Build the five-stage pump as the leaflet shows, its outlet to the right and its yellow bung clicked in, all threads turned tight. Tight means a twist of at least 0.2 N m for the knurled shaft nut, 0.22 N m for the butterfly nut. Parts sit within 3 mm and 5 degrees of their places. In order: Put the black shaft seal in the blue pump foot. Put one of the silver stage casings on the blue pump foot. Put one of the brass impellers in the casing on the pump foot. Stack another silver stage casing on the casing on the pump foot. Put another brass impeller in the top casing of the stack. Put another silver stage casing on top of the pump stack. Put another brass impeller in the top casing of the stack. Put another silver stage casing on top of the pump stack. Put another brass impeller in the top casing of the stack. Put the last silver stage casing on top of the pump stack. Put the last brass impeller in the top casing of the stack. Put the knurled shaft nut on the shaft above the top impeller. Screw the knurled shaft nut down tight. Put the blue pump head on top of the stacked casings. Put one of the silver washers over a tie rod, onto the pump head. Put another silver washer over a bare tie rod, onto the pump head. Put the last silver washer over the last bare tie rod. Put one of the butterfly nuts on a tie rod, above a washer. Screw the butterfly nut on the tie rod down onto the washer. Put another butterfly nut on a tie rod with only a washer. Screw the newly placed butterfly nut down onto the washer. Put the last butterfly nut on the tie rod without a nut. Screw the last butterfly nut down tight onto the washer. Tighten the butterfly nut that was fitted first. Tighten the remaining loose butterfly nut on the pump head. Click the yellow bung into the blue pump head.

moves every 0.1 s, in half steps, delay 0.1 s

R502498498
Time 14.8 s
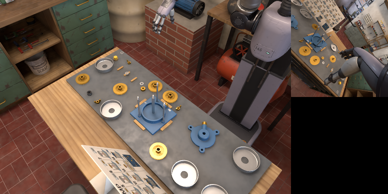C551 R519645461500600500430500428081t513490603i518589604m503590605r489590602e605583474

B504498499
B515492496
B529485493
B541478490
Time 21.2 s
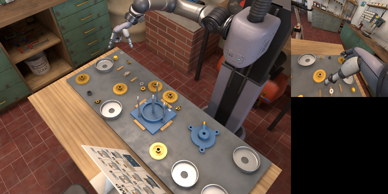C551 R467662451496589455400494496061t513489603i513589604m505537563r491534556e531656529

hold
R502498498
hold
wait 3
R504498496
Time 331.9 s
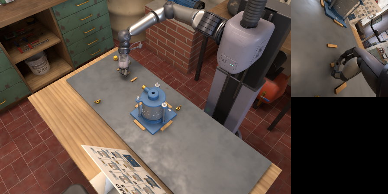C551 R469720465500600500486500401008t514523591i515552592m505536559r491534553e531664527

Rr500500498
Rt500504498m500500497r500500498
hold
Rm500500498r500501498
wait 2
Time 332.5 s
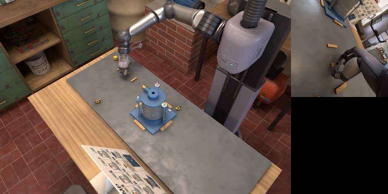C551 R469720465500600500486500401008t514523591i515552592m505536555r491535549e531664527

R502498498m500501499r500501499
R502496498
R502494498
R500492498
R500490498
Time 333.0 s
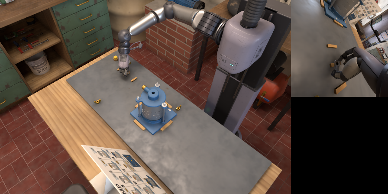C551 R469720465500600500486500401009t514524591i515552592m505537554r491535549e531664527

R500484498
R502476498
R504464490
R508454476
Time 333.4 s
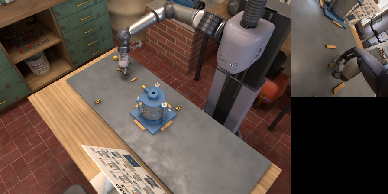C551 R469718464500600500487500401009t514524591i515552592m505537554r491535549e531664527

R514440446
R522430414
R528424390
R532424378
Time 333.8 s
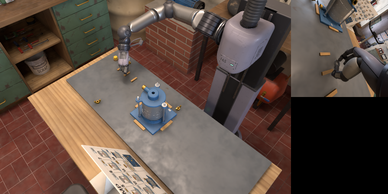C551 R470710458500600500486500401009t514524591i515552592m505537554r491535549e529662526

R534424372
R536426372
R536426372
R536426372
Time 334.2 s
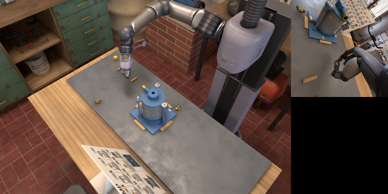C551 R475698439500600500486500401009t514524591i515552592m505537554r491535549e521654520

R536426370
R536426370
R536424370
R536428372
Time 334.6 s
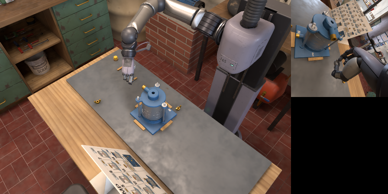C551 R480686419500600500487500401009t514524591i515552592m505537554r491535549e513641508

R534442378
R532466390
R524500416
R516530448
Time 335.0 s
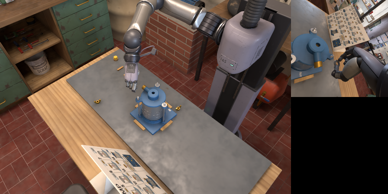C551 R485677397500600500487500401009t514524591i515552592m505537554r491535549e508628490

R508534474
hold
hold
R504502498
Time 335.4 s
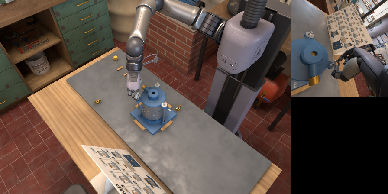C551 R486681393500600500486500401009t514524591i515552592m505537554r491535549e507628487

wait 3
R502498500
hold
hold
R504504502502500504500
R504510502502500506500
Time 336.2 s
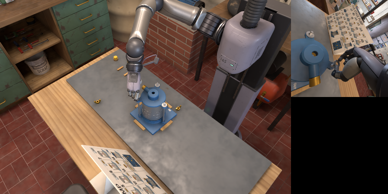C551 R487681392500600500487500401009t514524591i515552592m505537554r491535549e507628487

R504514502
R504516502
R502512500
hold
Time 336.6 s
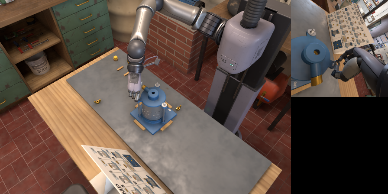C551 R487683393497600501487500401009t514524591i515552592m505537554r491535549e507628487

R502502500
hold
hold
hold
Rt502504498
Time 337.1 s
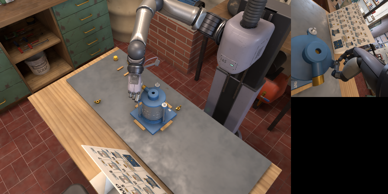C551 R487684393497600501487500401009t514524591i515552592m505537554r491535549e507629487

hold
hold
R502504498
R502508498
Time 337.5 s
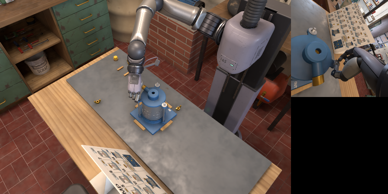C551 R487684393497600501487500401009t515524591i515553592m505537554r491535549e507629487

R502514500
R502514500
hold
hold
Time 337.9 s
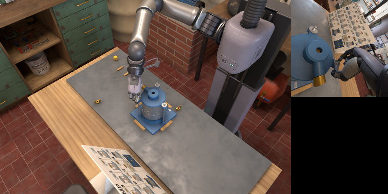C551 R487686393497600501487500401009t515524591i515553592m505537554r491535549e507629487

hold
hold
Rt500503499i501496499
Rt500501500i500499500
Rt500499500i500501500
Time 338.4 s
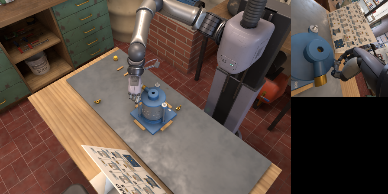C551 R487687393497600501487500401009t515524591i515553592m505537554r491535549e507629487

Rt500498500i500502500
Rt500496500i500504500
R502500498t499495500i499508500m500499503r500499503
Ri499506499m500500505r500499504
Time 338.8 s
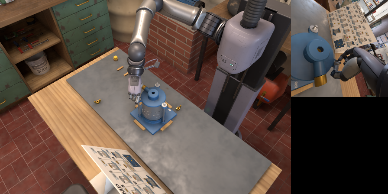C551 R487687393497600501487500401012t515522591i515555592m505537554r491535549e507629487

Rt499498500i499504499m500500505r500499505
Rm500500505r500499504
Rt499500500
hold
